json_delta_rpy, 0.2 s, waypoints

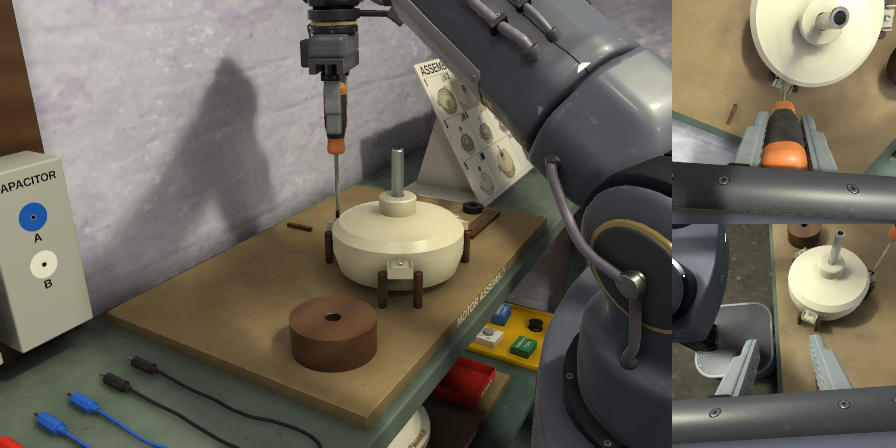R 330 -341 277, 1 70 -71, 100 0 1, 46. L 534 -122 228, 0 0 -100, -37 93 0, 29. Base. Camera 60 577 405, 53 -77 -37, -83 -56 -3

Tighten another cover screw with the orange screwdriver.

{"right": {"position": {"x": 0.2, "y": -0.2, "z": -0.1}, "rotation": {"roll": 0.0, "pitch": -0.1, "yaw": 0.0}}, "left": {"position": {"x": 0.1, "y": 0.7, "z": -2.4}, "rotation": {"roll": 0.1, "pitch": 0.1, "yaw": -21.6}, "grip": 0.00}}
